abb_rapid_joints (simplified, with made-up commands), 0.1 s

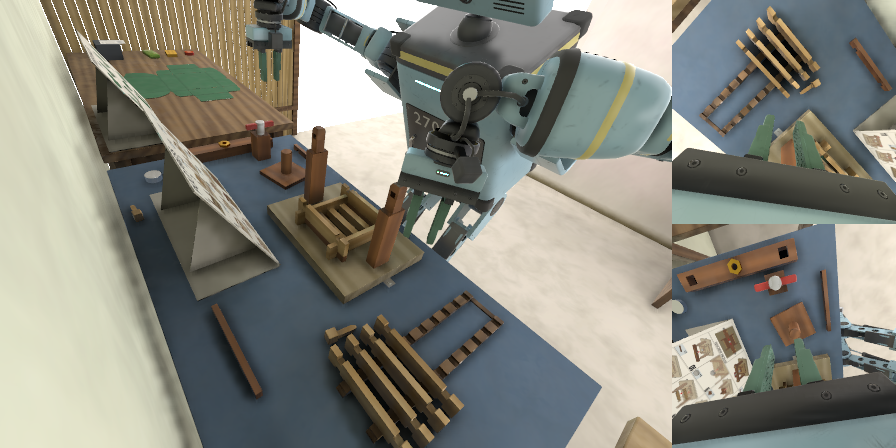R joints 153 74 -105 113 -74 103 -50, 420 -396 298, 1 0 -100, -100 1 -1, 28. L joints 147 49 -109 113 96 -87 94, 497 262 255, 17 12 -98, 56 -83 0, 26. Torso joints 393. Base. Camera 849 453 567, -51 -57 -65, -80 59 11
T_ROB_R: MoveAbsJ [152.5,73.6,-104.7,112.6,-74.1,103.0,-50.0], v10, fine, tool0;
T_ROB_R: g_MoveTo 27.8;
T_ROB_L: MoveAbsJ [146.8,49.4,-109.3,112.6,96.0,-87.1,94.2], v10, fine, tool0;
T_ROB_L: g_MoveTo 26.4;
Set_torso [392.7];
Set_base [0.0,0.0,0.0];

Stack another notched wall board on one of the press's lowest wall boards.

T_ROB_R: MoveAbsJ [152.6,73.6,-104.7,112.5,-74.1,103.1,-50.0], v10, fine, tool0;
T_ROB_L: MoveAbsJ [145.7,49.0,-113.2,111.9,93.4,-85.0,102.6], v200, fine, tool0;
